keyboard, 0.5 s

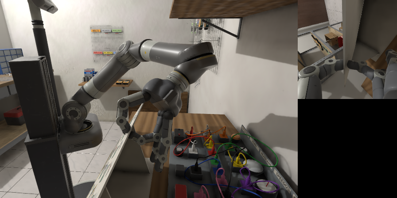R -54 232 375, -68 64 -36, 71 70 -10, 1, tips 0 -15 158, 30 106 171, 0 9 160, -30 105 171. Base. Camera 1336, 0 34 94, 100 0 0

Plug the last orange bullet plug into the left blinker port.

> r7 w12 x1 index 0 -7 3 ring 0 -8 3
